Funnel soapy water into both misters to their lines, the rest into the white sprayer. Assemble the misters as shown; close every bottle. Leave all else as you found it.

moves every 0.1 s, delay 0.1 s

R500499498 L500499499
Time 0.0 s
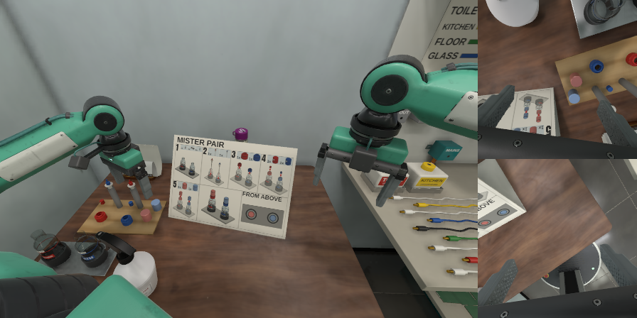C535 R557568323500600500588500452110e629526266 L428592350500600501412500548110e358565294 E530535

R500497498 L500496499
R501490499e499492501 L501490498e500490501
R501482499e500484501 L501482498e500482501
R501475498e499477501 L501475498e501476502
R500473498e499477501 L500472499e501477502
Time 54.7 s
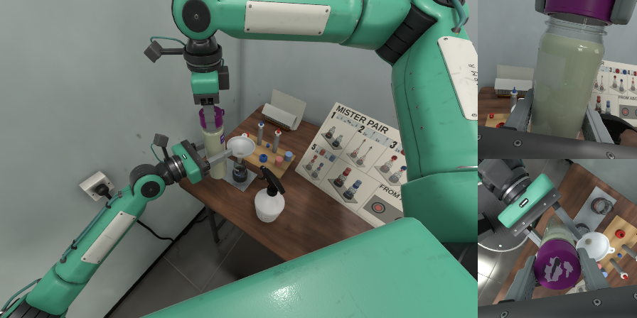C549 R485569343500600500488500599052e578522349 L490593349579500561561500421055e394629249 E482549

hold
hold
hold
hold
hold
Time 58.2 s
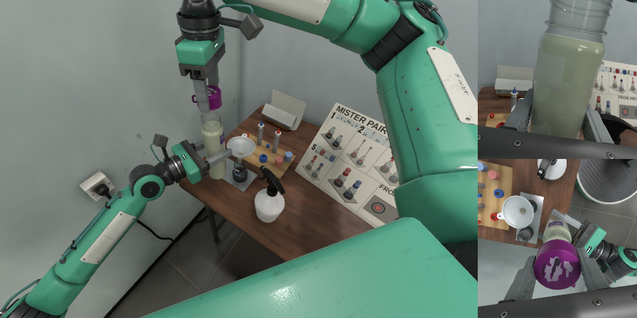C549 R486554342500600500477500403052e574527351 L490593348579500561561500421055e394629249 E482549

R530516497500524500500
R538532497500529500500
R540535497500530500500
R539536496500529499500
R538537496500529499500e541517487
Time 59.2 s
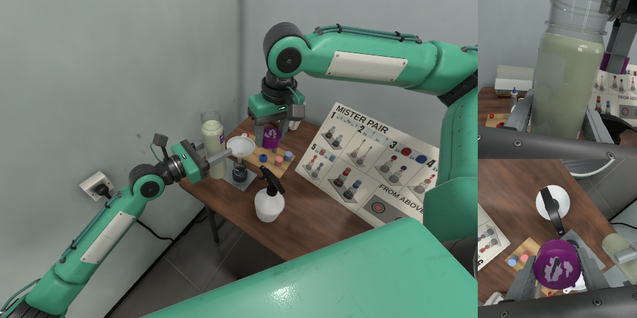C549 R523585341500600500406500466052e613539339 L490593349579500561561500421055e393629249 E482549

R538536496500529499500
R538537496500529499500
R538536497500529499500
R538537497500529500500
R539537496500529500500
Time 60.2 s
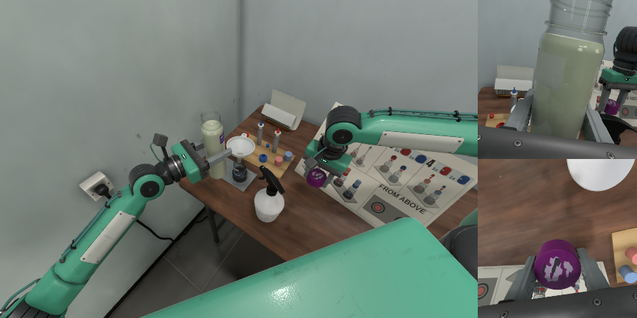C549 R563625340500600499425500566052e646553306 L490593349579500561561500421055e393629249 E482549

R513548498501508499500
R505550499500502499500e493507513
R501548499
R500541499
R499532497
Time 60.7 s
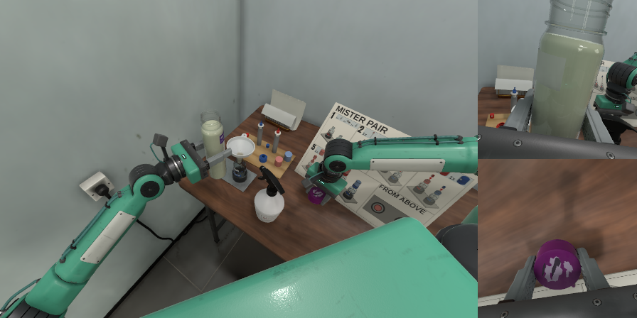C549 R568651339500600499434501575052e646557306 L490593349579500561561500421055e393629249 E482549

R499521498
R499513498501500500523
R500505499
R500502499500500500500
hold
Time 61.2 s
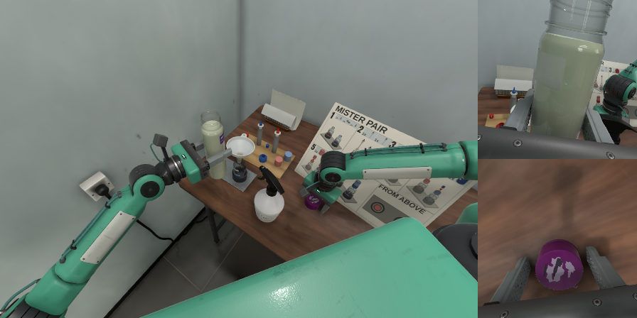C549 R568659339500600500434500575075e644560309 L490593349579500561561500421055e393629249 E482549

R499498500 L497500502501500501500
R499488500 L488505516502498506500
R499476500 L478510531504496512500
R497470501 L473512538505496514500
R492470504500501501535 L472513539505496514500e487479520
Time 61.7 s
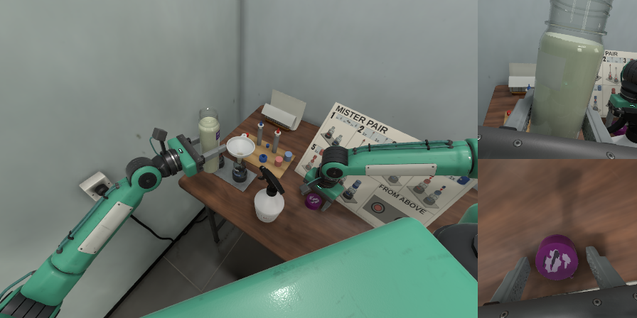C549 R568653339500600500434500575075e645559307 L484596357577507564563510423055e390626252 E482549

R480471513498509506500 L471514539505495515500e489480520
R468473521495517512500 L471513539505495515500e492481519
R460474527494522515500 L471514540505495515500e495482519
R457475530494522516500 L473512537505496514500
R455474531494522516500e486500521 L482507523503497509500
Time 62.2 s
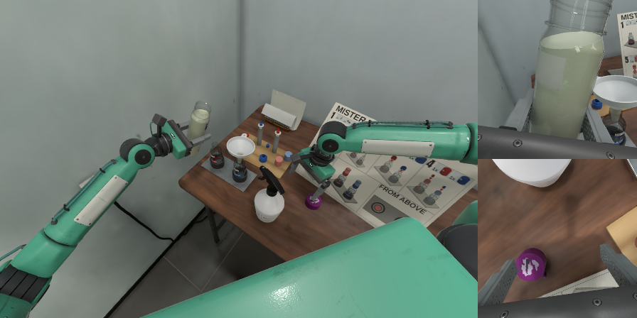C549 R554639349483598495454496589110e643557310 L469604378568520571563533430055e385616262 E482549

R455473531494522516500e485499521 L492501507
R455473531494522516500e485501520
R458475529495521515500e484502519
R473484518497513509500
R490493506499505504500
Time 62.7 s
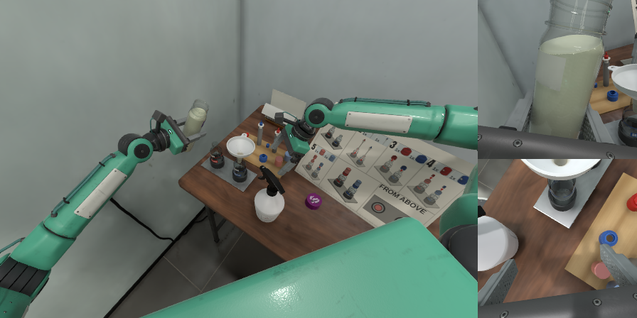C549 R532627364455589496491500600110e636558320 L466606382565523572563537431055e385614264 E482549

R499499499
hold
hold
hold
R499499499 L499498498
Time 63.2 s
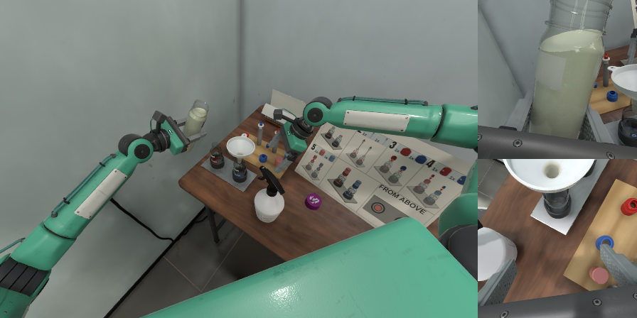C549 R531626365454588496493500600110e635558321 L466606382565523572563537431055e385614264 E482549

hold
R499499499 L499498498
hold
hold
hold
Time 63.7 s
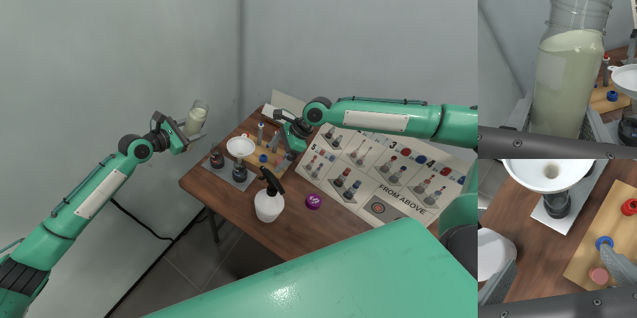C549 R530626365454589496493500600110e635558321 L466606382565523572563537431055e385614264 E482549

L505507499502500505500
L512517499503500510500
L515521497503500511500
L514518496503500511500
L512515495503500512500
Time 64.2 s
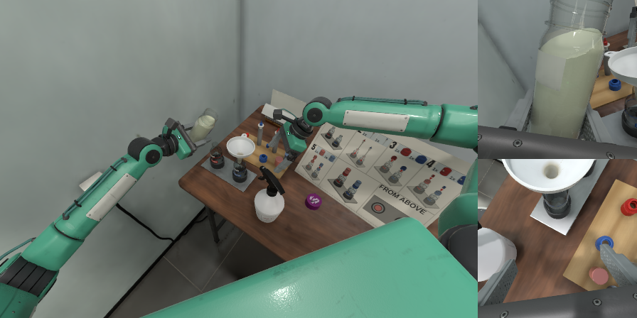C549 R530626365454589496493500600110e634558321 L471613382562528573557547433055e388615265 E482549

L511513495503500512500
L509510495503500511500
L506508496503500511500
L504503497503500512500
L501499498503500512500
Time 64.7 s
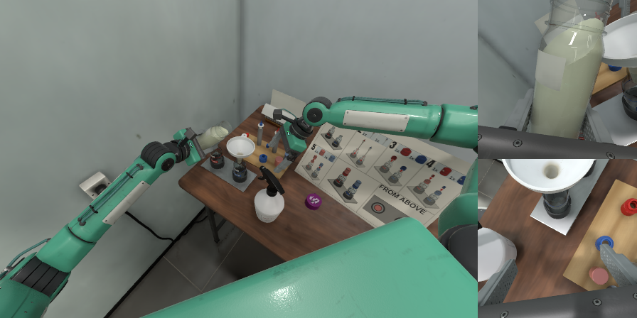C549 R530626365454589496493500600110e634558321 L476620381555538574546561435055e392618266 E482549

L497495499504500512500e498492509
L493493500504500513500
L493492500503500512500
L495492500502500509500
L497494499502500506500
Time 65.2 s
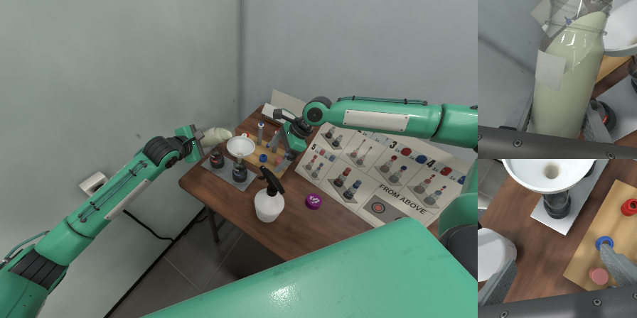C549 R530626365454589496493500600110e635558321 L474618381546545577531573439055e391615269 E482549

L497495499502500505500
L497496499501500504500
L498496499501500504500
L499497499501500503500
L499497498501500503500
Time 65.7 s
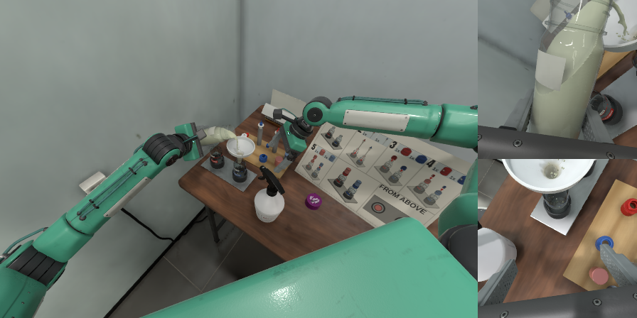C549 R530626365454589496493500600110e635558321 L473616381542547578525576440055e391613271 E482549

L498497498
L498496499501500503500
L498496499501500503500
L499496499501500503500
L499496498501500502500
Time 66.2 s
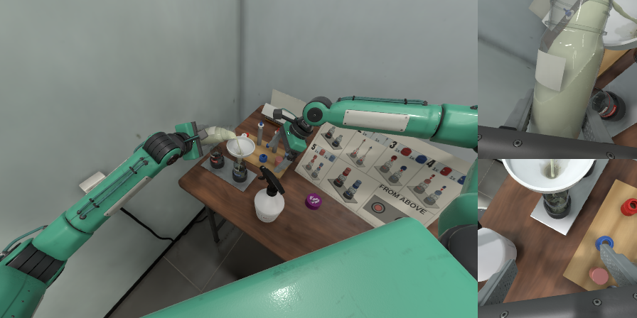C549 R530626365454589496493500600110e635558321 L473616381540548578521578441055e391612271 E482549

L498496498501500502500
L498496499501500503500
L498496499501500503500
L499496499501500503500
hold
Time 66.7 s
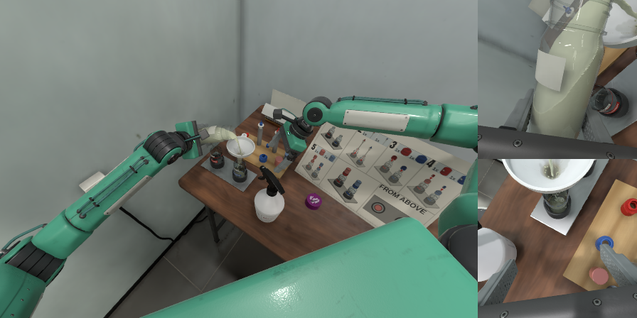C549 R530626365454589496493500600110e635558321 L472615382538549579518580442055e391611272 E482549

L499496498500500502500
L498496498500500503500
L499496498501500503500
L499497499501500502500
L499497499501500502500
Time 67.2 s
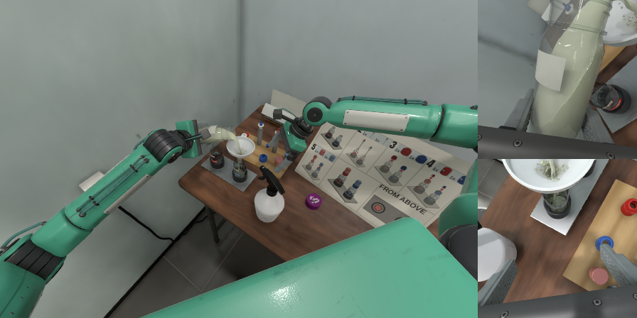C549 R530626365454589496493500600110e635558321 L472614382536550579514581443055e390610273 E482549

hold
hold
hold
hold
L499497498500500501500e498495503
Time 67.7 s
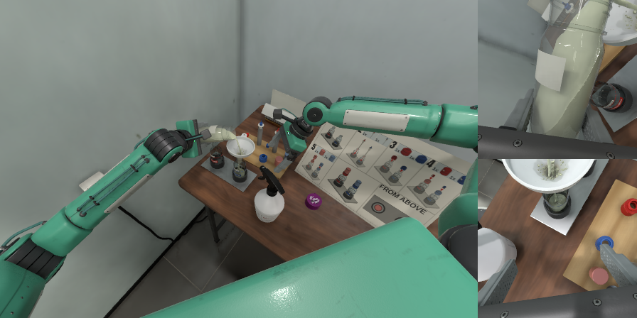C549 R530626365454589496493500600110e635558321 L472614382535550579513581443055e391610274 E482549

L499496498501500502500
L499496498501500502500
hold
L499498499500500501500
L499498499
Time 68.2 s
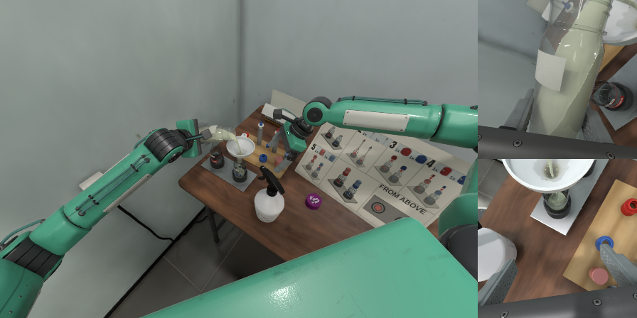C549 R530626365454589496493500600110e635558321 L472613382534550580511582444055e390609274 E482549

L499498499500500501500
L499497498
hold
hold
hold
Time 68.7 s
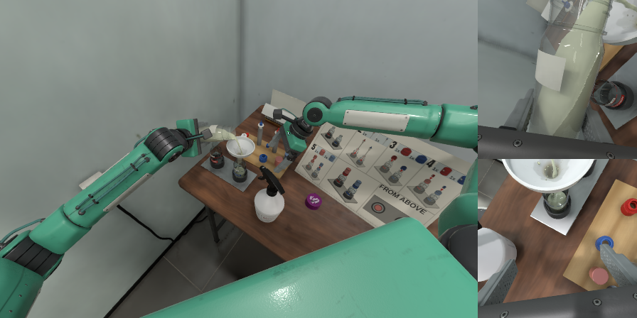C549 R530626365454589496493500600110e635558321 L471613382533551579510582443055e390609274 E482549

hold
hold
hold
hold
hold
